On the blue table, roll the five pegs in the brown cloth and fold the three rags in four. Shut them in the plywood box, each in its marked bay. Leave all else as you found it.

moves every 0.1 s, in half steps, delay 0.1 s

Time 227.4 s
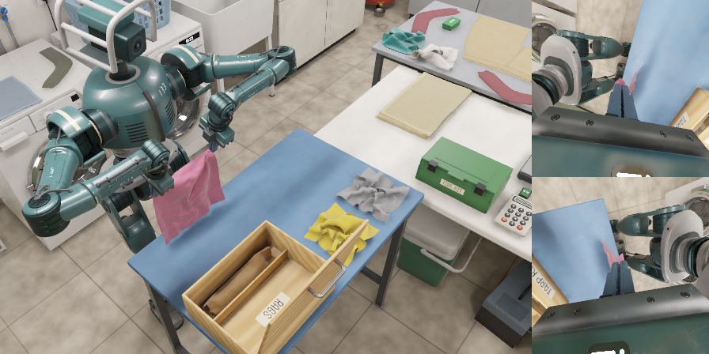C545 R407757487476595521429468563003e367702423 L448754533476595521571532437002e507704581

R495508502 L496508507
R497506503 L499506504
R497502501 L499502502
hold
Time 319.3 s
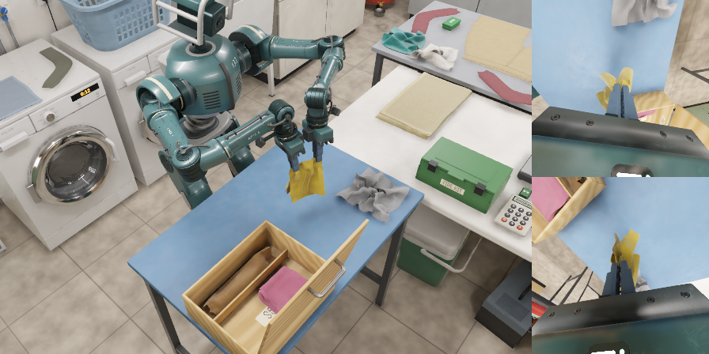C545 R516761513519597489451519585004e440724486 L535761524506598480549480415002e550711608

R552488448484472490500 L543486468486472493500
R550486452484472490500 L540486469486472491500
R548488453486474491500 L538488471486476491500
R536490464489480494500 L529492478489482494500
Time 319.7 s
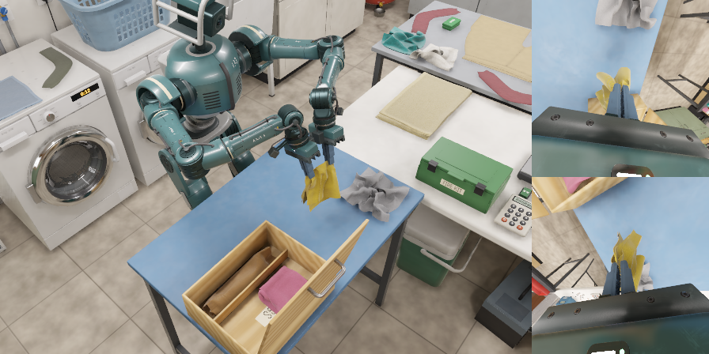C545 R527758502528595484437531571004e442723488 L544758518516595473564469430002e549710606

R523494476493488496500 L520494486492488497500
R511496491 L509496492496492499500
R503498497498498499500 L503498499
hold
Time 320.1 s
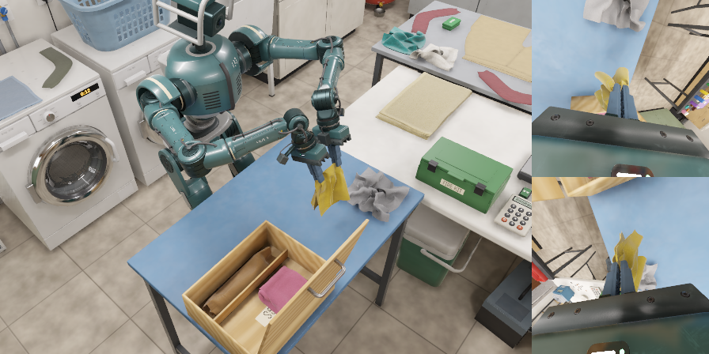C545 R532757497533593482431537562004e443722489 L548757514522593469569463438002e548710605

hold
hold
B500498500
B500494500
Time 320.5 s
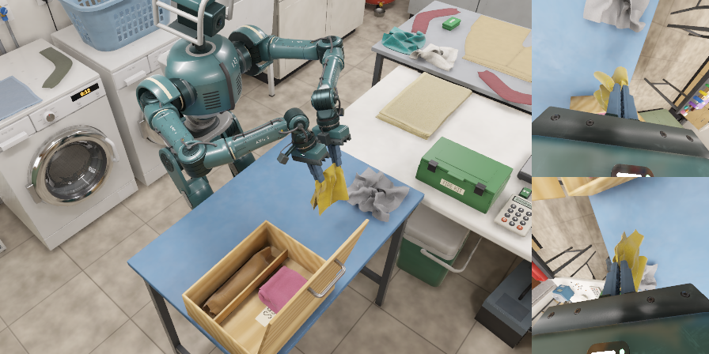C545 R533757497533593482431537562004e444722489 L548757514522593469570463439002e548710605

B500490500
B500485500
B500481500
B500477501
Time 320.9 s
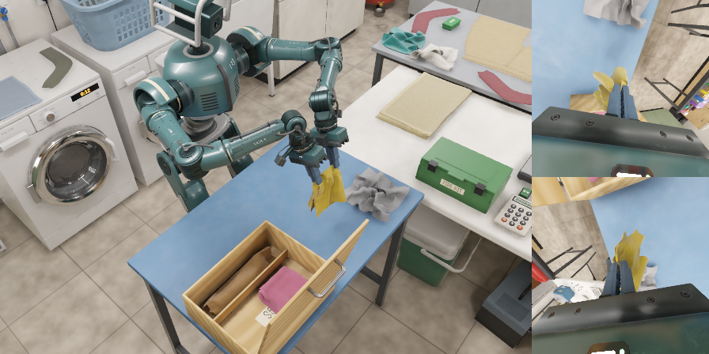C545 R530757494533593482431537562004e441722486 L546757512522592469570463439002e546710603

B500473501
B500470501
B500467500
B500465501
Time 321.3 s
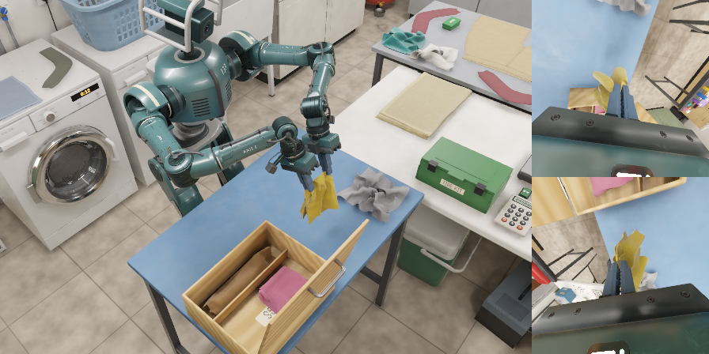C545 R523757486533593482431537562004e434722478 L539757504522593469570463439002e539710595

B500463501
B500462501
B500461501
B500461501
